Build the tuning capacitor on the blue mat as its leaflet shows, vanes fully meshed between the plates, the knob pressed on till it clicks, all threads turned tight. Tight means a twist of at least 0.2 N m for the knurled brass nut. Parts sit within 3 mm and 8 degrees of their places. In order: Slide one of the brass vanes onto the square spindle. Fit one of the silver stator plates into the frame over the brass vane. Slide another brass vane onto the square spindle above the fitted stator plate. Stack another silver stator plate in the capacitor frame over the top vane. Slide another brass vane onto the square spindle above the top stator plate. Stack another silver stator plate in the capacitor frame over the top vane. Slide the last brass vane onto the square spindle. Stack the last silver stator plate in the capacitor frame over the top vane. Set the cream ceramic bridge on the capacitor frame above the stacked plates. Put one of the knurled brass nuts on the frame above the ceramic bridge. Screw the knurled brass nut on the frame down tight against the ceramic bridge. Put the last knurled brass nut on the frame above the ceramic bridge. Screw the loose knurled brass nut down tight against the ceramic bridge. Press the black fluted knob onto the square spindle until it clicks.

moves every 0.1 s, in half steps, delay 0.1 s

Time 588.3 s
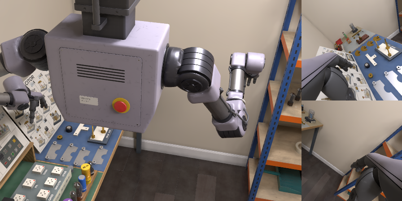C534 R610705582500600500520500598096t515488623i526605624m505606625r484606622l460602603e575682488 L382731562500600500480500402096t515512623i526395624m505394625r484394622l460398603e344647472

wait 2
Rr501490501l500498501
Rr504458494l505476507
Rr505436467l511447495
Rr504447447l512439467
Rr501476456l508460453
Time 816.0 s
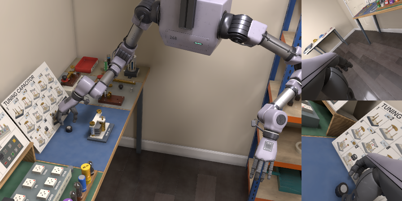C534 R403774605500600500405500469045t515517624i523577625m505577625r489540566l473537559e471716681 L620758513500600500544500590096t515512623i526395624m505394625r484394622l460398603e679674591

R500510498
R500522498
R500538498
R500544500
R498540500
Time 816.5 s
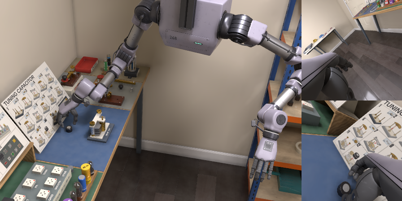C534 R403778604500600500405500469045t515517624i523577625m505577625r489540566l473537559e473717679 L620758513500600500544500590096t515512623i526395624m505394625r484394622l460398603e679674591

R500528498
R500514500500500500500
R500506500
hold
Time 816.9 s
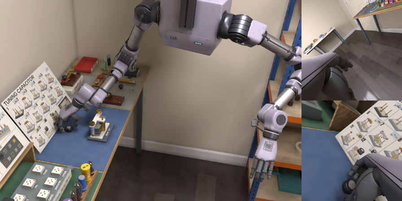C534 R403785604500600500405500469045t515517624i523577625m505577625r489540566l473537559e475719677 L620758513500600500544500590096t515512623i526395624m505394625r484394622l460398603e679674591

Rt500502500i500499500m500499500
Rt500506500i500495500m500495500
Rt500509500i499492500m500492500
Rt500511500i499490500m500490500
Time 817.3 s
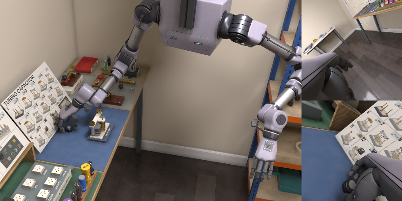C534 R403785604500600500405500469039t515520624i523574625m505574625r489540566l473537559e475719676 L620758513500600500544500590096t515512623i526395624m505394625r484394622l460398603e679674591

Rt500507500i499492500
Rt500503499i500499499m500499499r500500499
Rt501510497i500498499m500497498r500500497l500500498
Rt502517495i500495498m500494497
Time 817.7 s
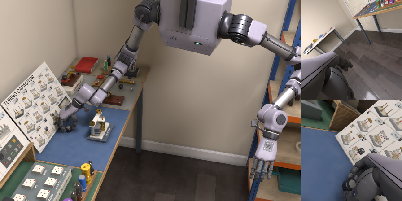C534 R403785604500600500405500469029t515524624i522568625m505569625r489540566l473537559e475719676 L620758513500600500544500590096t515512623i526395624m505394625r484394622l460398603e679674591

Rt501515496r500500497l500500497
Rt501515496i499492498m500491497r500500497
Rl500500498
Rt501512497i499493499m500492498r500500497l500500498
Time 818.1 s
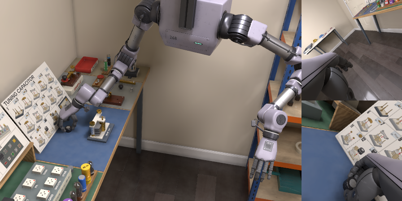C534 R403785604500600500405500469027t515527624i522569625m505569625r489540562l473537556e475719676 L620758513500600500544500590096t515512623i526395624m505394625r484394622l460398603e679674591

Rt501509498i500495499m500494498r500500497l500500498
R500498500l500500498
R502486500500498500500r500501497l500501498
R506472499500494500500t501510498m500494499l500501498
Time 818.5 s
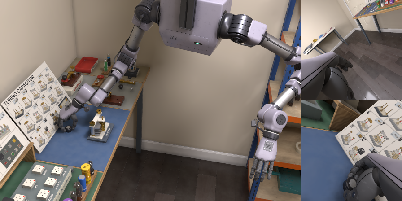C534 R403784604500600500405500469027t515526624i522568625m505569625r489540559l473537554e475719676 L620758513500600500544500590096t515512623i526395624m505394625r484394622l460398603e679674591

R527452498500490500500
R548440496500486500500m500495499r500501499l500501498
R569438495500484500500t501511497m500494498
R579438493500482500500t501513497i500494499r500501499l500501499
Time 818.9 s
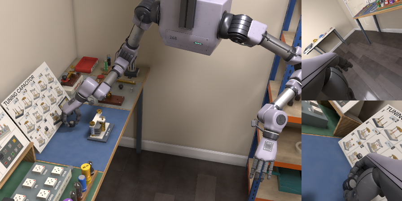C534 R410774604500600500408500461028t515526624i522568625m505569625r488542557l473539552e475717682 L620758513500600500544500590096t515512623i526395624m505394625r484394622l460398603e679674591

R586438493500482498500t501515496m500493497r500501499l500501499
R586438493500482498500t501516496i500493498m500492497
R586440491500482498500i499492498m500491497
R584448490500482500500
